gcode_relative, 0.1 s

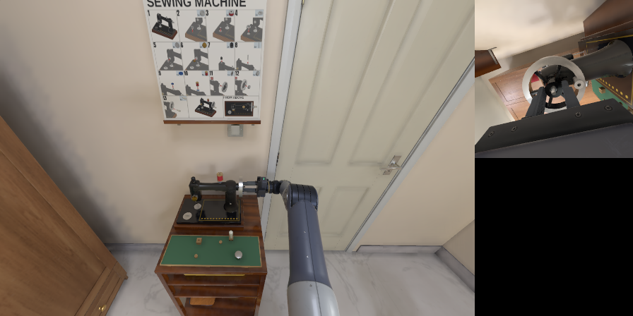R 684 120 215, 1 100 0, 0 0 -100, 34. Base. Head 0 32. Camera 32 153 810, 85 0 -53, 0 -100 0

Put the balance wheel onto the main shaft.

G91 G1 X0.0 Y0.0 Z0.0 A0.0 B0.0 C0.0 S0.5
